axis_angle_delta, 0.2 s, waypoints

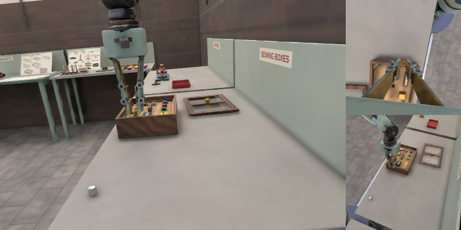R 546 -372 120, -2 1 -100, 1 100 1, 20. Base. Camera -211 -519 328, 95 3 -31, 0 -100 -9

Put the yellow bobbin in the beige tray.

position: 4.8 -3.9 -0.2; rotation: -0.70 -0.72 0.05 1.1; gripper: 1.1
